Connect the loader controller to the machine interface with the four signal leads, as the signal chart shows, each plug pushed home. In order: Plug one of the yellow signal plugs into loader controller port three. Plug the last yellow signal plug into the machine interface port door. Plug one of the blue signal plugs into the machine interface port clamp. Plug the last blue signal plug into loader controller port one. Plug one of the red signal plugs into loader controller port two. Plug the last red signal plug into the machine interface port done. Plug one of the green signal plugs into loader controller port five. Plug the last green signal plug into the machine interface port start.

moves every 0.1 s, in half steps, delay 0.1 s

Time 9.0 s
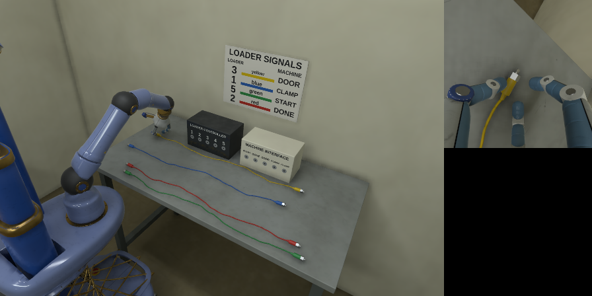C533 R417710605469585543550476583036t500474647i522513647m478513647e409622508

R500518500507500496500t500503500i497498500m503498500
R501510499t500505500i495497500m504497500
R501508499t500504500m505497500
R500508500499500501500t500504501i495497500m505497500
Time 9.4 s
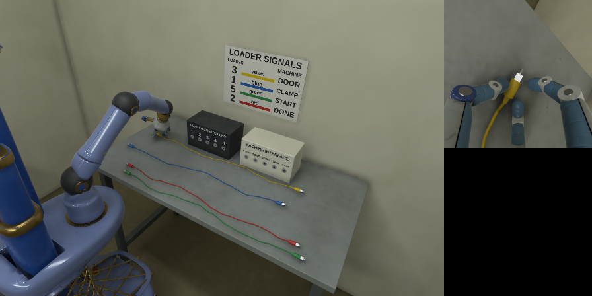C533 R417712605471584546550472582028t500479646i519511647m480511647e411622507

R500506500496500504500t500503501i495497500m505497500
R503508503485500508500t500503501i495497500m504497500
R503508506477500513500t500498501i495497500m500499500
R502510509471500516500t500504498i493496496m506495497
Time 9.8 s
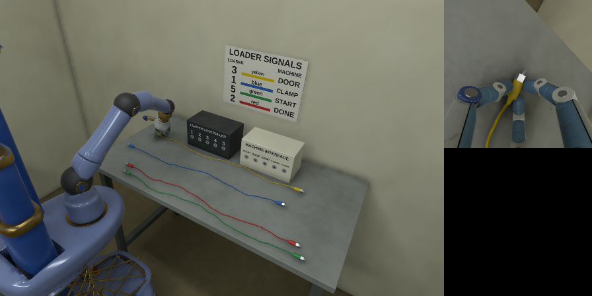C533 R417713605467585540551480584018t500483646i515509647m486510647e411624509

R503512506469500517500t500515492i482489488m516488489
R501512504469500517500t500525485i474483478m525482480
R501510504472500517500t500527483i475483478m525481479
R500508503482500510500i481482482m519481483
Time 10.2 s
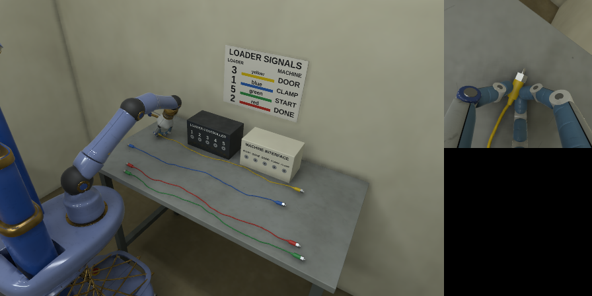C533 R417714606457587523552504586008t500484645i505508643m494509643e413634519

R499508501493500504500t500526484m518481484
Rt500525485i482481482m517480484
R499504499
R499494499i483480483
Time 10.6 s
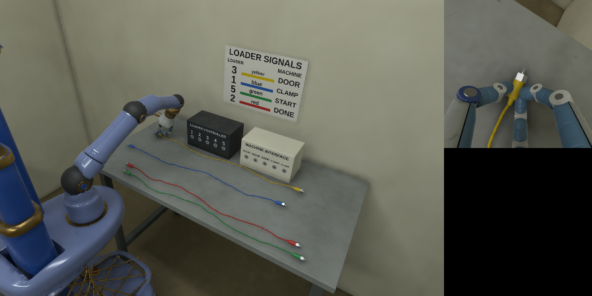C533 R417714606454587518551509585007t500484645i505508643m494509643e413639523

R499480499
R497460500t500523486i486481485m514481487
R499452499t500519490i493484491m507484493
R500468500i493483491
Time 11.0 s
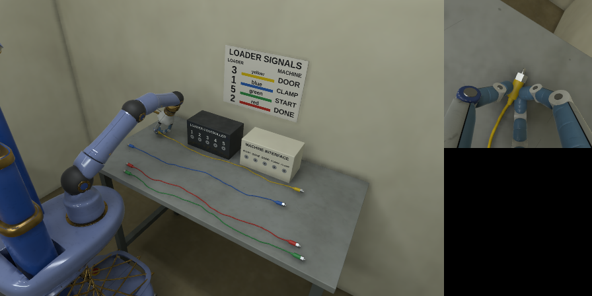C533 R417709606454587518551510585000t500490642i505503641m494504642e412637522

R500488500t500510495i486494491m515494490
Rt500512494i485494490m517494489
Rt500496504i503504505m498504505
Rt500496504
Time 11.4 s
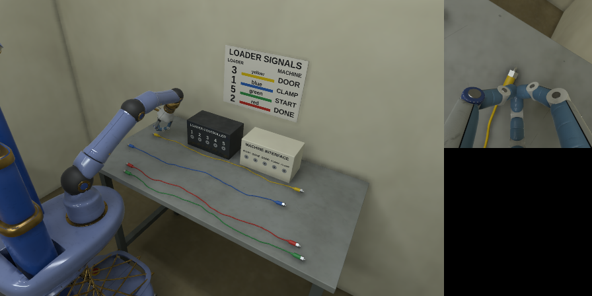C533 R417706606454587518551510585000t500492642i505502642m494502642e412636522

Rt500498503i502502504m499502504
Rt500502501i498500501m503499501
Rt500504500i497498500m504498500
Rt500504500i496498500m504498499
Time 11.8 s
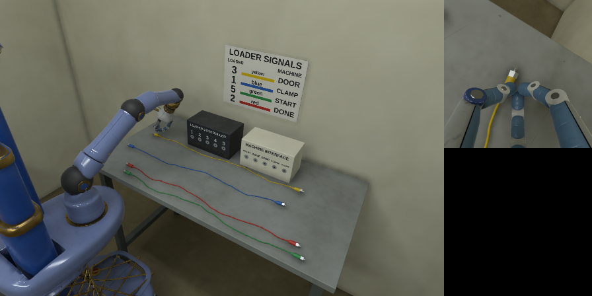C533 R417706606454587518551510585002t500490646i507504646m493504647e412636522

Rt500504500m503498499
Rt500505500m503498499
Rt500507496i490494494m511494494
Rt500518489i477487483m524486483
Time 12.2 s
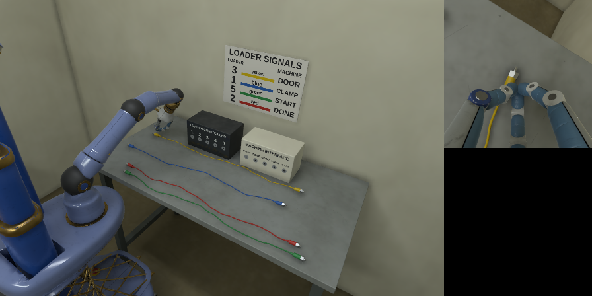C533 R417706606454587518551510585000t500492647i507504648m493504648e412636522

Rt500526481i467481469m534481469
R497496497501500499500t500526482m533481469
R490472482507498493500t500516488i477487480m523487480
R480456469516496488500t500496497i499500494m501500494
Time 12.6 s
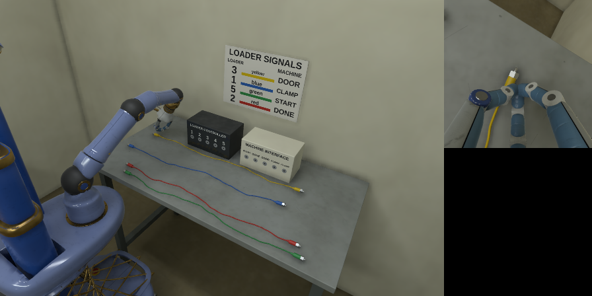C533 R417706605454587518551509585000t500494646i505503646m495503647e412636521

R481484476522494486500t500485500i515509500m485509499
R489528494519494485500t500482502i517510501m483510501
R498534504510496491500i515509503m485509503
hold
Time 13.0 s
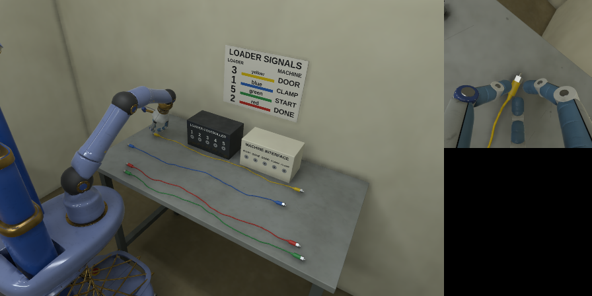C533 R414705602462588529548492587025t500479646i518510646m483510646e408624512

R500500500501500499500
Rt500499500
hold
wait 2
R505510506509498498500
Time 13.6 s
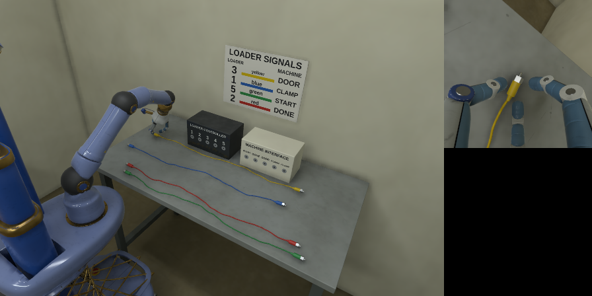C533 R414706602463588529548491587035t500474647i522513647m478513647e408624512

R509520510519496494500
R508526509520494493500
R504524504519494494500
R503522503514496495500
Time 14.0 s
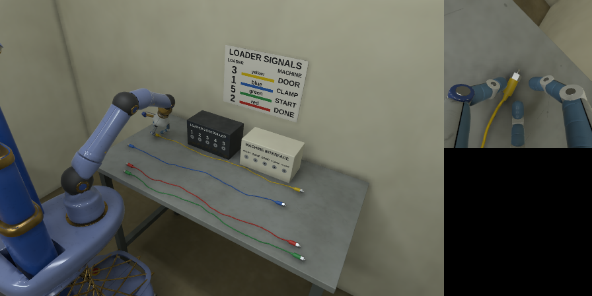C533 R415709604465586537545481587035t500474647i522513647m478513647e410624510

R500516500512498495500t500503500i497499500m503499500
R499510499t500506500i496498500m505497500
R500508500i496498500
R501508501499500501500t500504501i496497500m505497500
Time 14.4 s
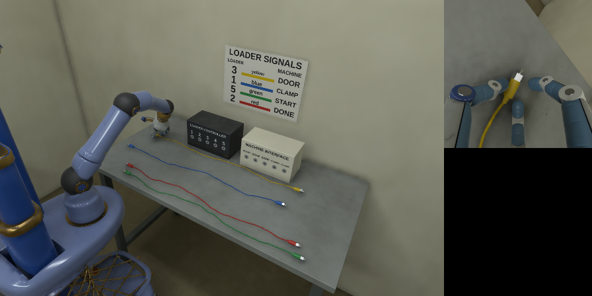C533 R415712604467584543543472586030t500478646i521512647m480512647e411623508

R501506501494500503500t500503501i496497500m505497500
R503508503485500508500t500503501i496497500m504497500
R503510506475500511500t500499500i495498500m500499500
R501510507470500514500t500505498i493496497m506495497
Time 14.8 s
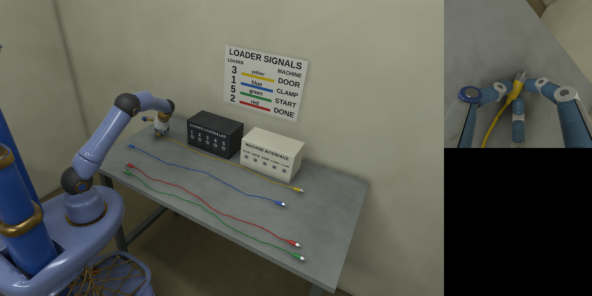C533 R415713604465585539543477587019t500484647i517509647m486510647e411625510

R501512507470500514500t500515492i481489488m517488489
R500512506470500514500t500525485i473483478m525481480
R500510503471500513500t500527483i475483478m525480479
R500510503480500507500t500527483i481482483m519480482
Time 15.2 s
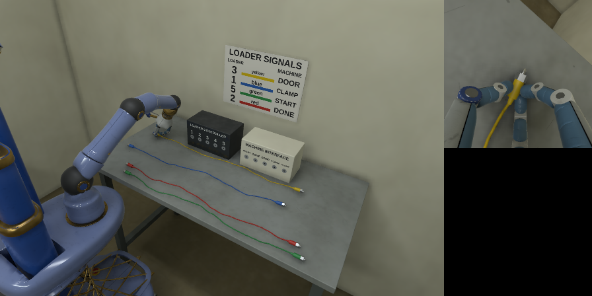C533 R416714605456587521544501590008t500484646i506508643m494509643e412635520

Rt500525484i483481483m518480483
Rm517479483
R499504499
R499494499
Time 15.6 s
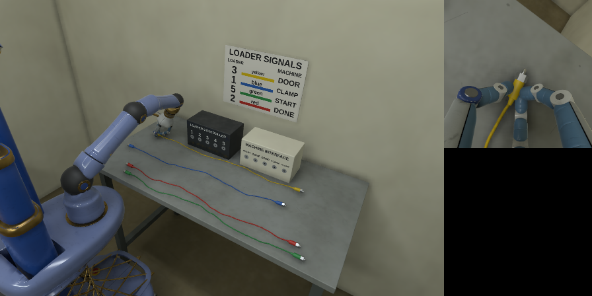C533 R416714605453587514544510589008t500485645i505508642m494509643e413640524

R499480499t500526484i484480484m516478484
R499462499t500524486i487481487m514479487
R499454499t500519490i494484492m507483492
R500468500m507482492
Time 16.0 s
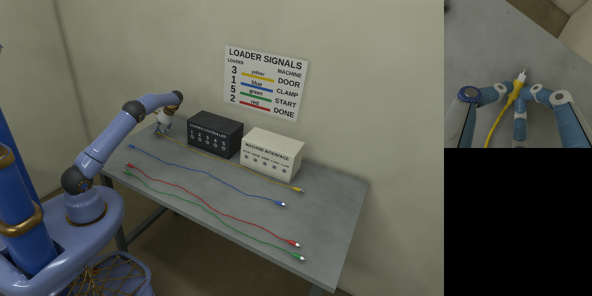C533 R415709605453587514544510589008t500484646i505508643m493508644e412639524

R500486500t500522488i495484492
Rt500524486m507482492
hold
R503498497500504500500i496484493m506482492
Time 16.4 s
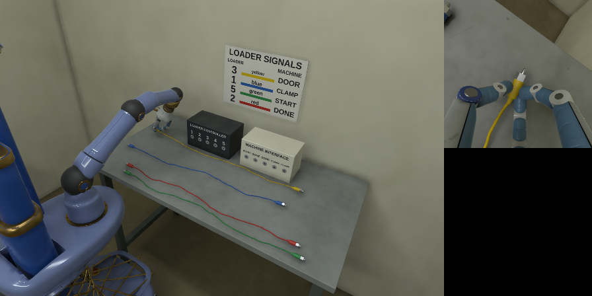C533 R415706605453587514544510589008t500484646i505507643m493508644e411638523

R513484488500514500500
R527470473500526500500
R536466462501534499500i497483493m505482492
R541470455500538497500
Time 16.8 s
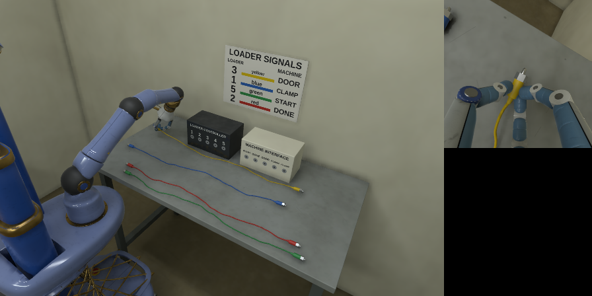C533 R419702602455587520555510583008t500484646i505507643m493508644e411633519

R542474454500538497500i498483494m504482493
R543478453500538497500t500525485i497482492m505481492
R545482451500538497500t500524486i499483494m503482493
R543484453499538499500i497482492m505481492
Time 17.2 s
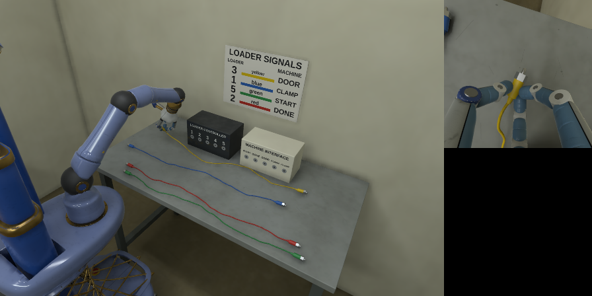C533 R428698592464588531576508564008t500483646i505507643m493508644e409621507

R545486451500538497500t500523486i498482493m504482493
R545490451500538497500t500524485i497482492m505481492
R543492453500538497500t500527483i494480490m508480490
R546492453500538497500t500525485i498482493m504481492
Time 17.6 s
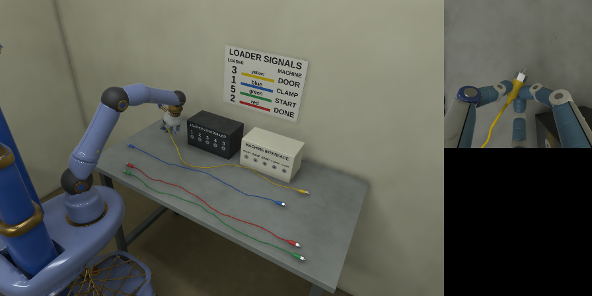C533 R438695582476588540591507541008t500483646i505507643m493507644e405614498

R545492454500538497500t500526484i495480490m507480490
R546494453500538497500t500528482i492479488m510478488
R546498453500538497500t500530481i491478487m511478487
R548498454500538497500i492478487
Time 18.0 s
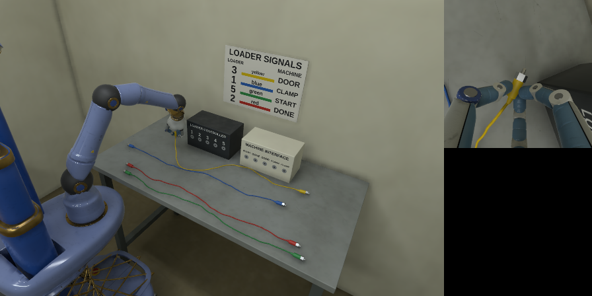C533 R448694573489589545599505514007t500483646i505507643m493507644e401609491

R546500456500538497500t500530480m510478487
R548500457500538497500
R549502459500538497500i493477488m509477488
R549504459500538497500
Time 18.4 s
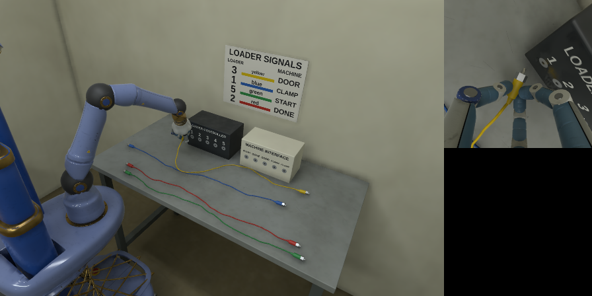C533 R458694563503588547599503486007t500483646i505507643m493507644e397606487

R552508462500538497500
R553512463500538497500
R554516470500538497500
R552520480500536497500
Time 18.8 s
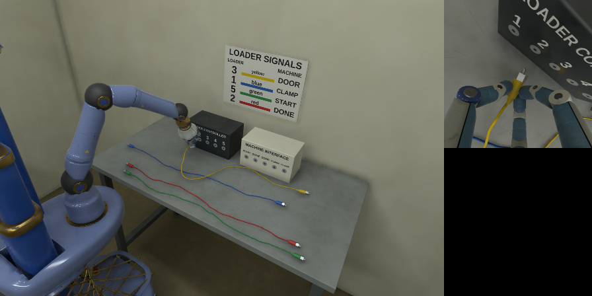C533 R469696555517588544592502460007t500483646i505507643m493507644e397606486

R547526495500528497500
R536526508499518499500
R519516509499508499500
R508506503t500528482i495479490m507479490
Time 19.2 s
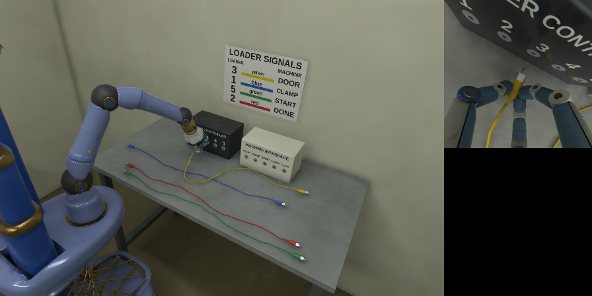C533 R478701554525588539583501444007t500483646i505507643m493507644e400608490

Rt500523486i500483494m502483494
hold
hold
Rt500525485m503483494
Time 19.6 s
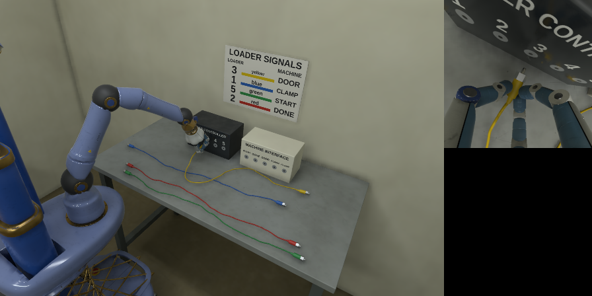C533 R479702554526588539583501444008t500483646i505507643m493507644e401609491

R499498501
hold
hold
hold
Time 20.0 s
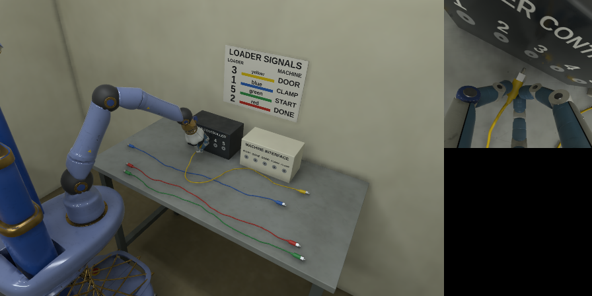C533 R479702555526588539583501444008t500483646i505507643m493507644e401609491

hold
hold
hold
R505502509499502501500
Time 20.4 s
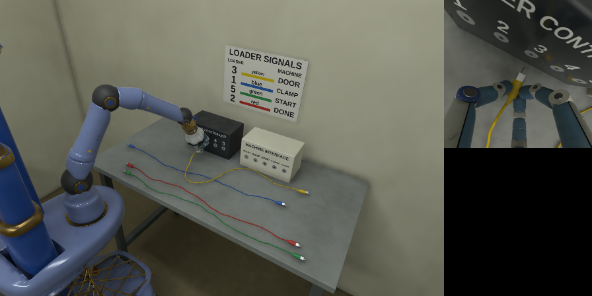C533 R479702555526588539583501444008t500483646i505507643m493507644e401609491

R510504518
R513504520499502501500
R512500516
R508498512
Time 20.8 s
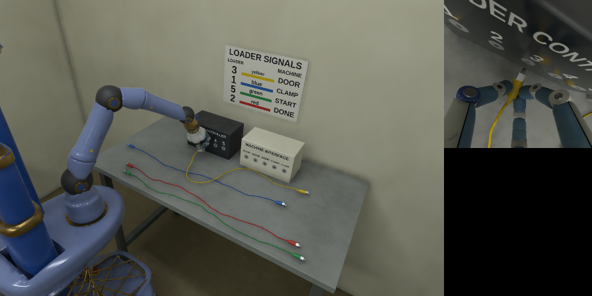C533 R481702558525589538582501443008t500483646i505507643m493507644e402610493

R507498510
R507496510
R507494510
R507494510t500526484i498483493m505482492
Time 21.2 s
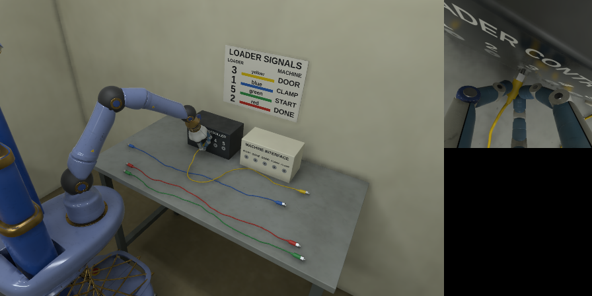C533 R482702560525589538582501443008t500483646i506507643m492507644e404612495

R508496515t500529482i495481491m508480489
R508498515t500530481i492480489m511478487
R508498515t500530480i491479488m513478485
R508500512i492479488m512478486
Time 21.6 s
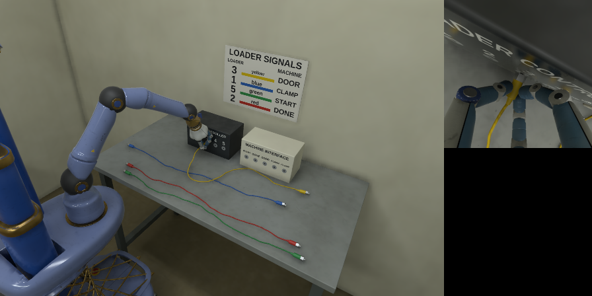C533 R483701561525589538582501443008t500483646i505507643m492507644e404613496

R504500507
R500500500
R496500496i493478489m511477487
hold
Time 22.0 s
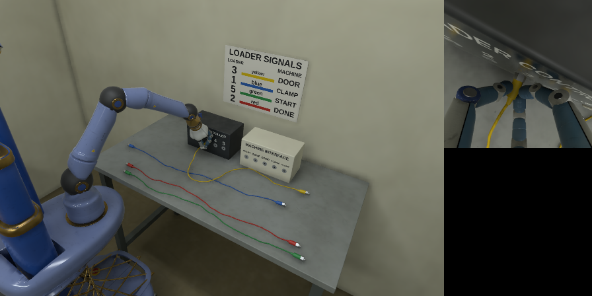C533 R483701561525589538582501443007t500483645i506507643m492507644e404613496

R497500497t500526484i497482492m505481491
Rm506481491
Rt500528482i493480489m509479488
R497500497499500501500t500523487i491487491m511486490
Rt500508496i498495497m503495497
Rt500499500i501500500m499500500
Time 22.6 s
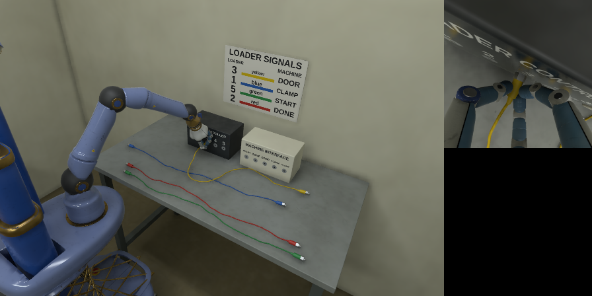C533 R483701561526589538582501443008t500483645i506507644m493507644e404612496

Rt500498500i501500500m498500500
Ri501501500m498500500
Ri501501500m498499500
Rt500499500i502501500m497500500
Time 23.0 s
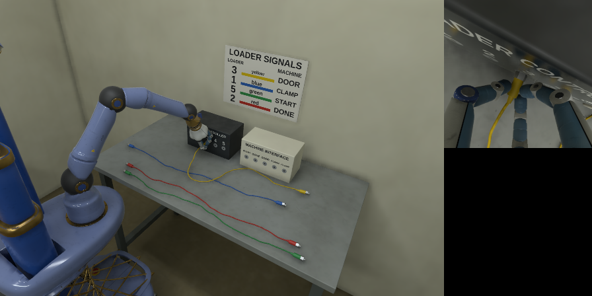C533 R483701561525589538582501443012t500481646i507507644m492509644e404612496

R496496493t500496500i504502500m495501500
R491492487m495501500
R488482481i506503501m494502501
R486472475500502500500t500498500i508503502m493502501
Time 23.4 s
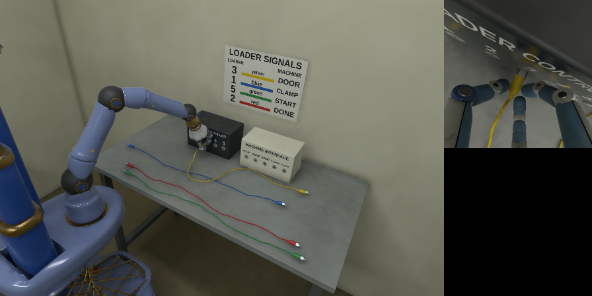C533 R482700560525589538582501443018t500478646i510509643m488510644e403611495

R485470462500510503500t500497501i509503503m492503502
R487470453500520506500t500498501i508502502
R493476442501528507500
R501482435501532510500m498500500
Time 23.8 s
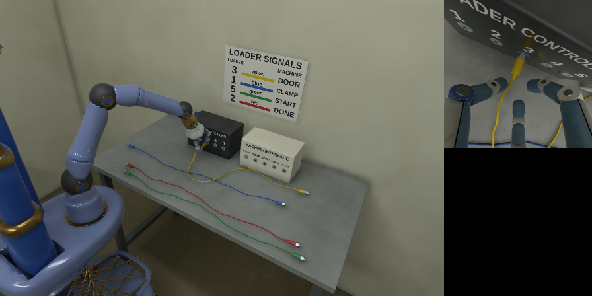C533 R479695552527589536578502437032t500475647i519512646m480513646e397607490

R511490431501534510500
R518496433501536510500m499500500
R525500435500536508500
R529502436500534508500
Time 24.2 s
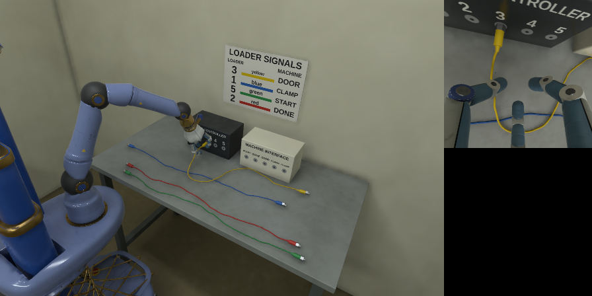C533 R481692538529591531560508421034t500474647i522513646m478513646e394605486

R534504439501534510500
R538506441501536510500
R542506448500534508500
R542504457498530507500
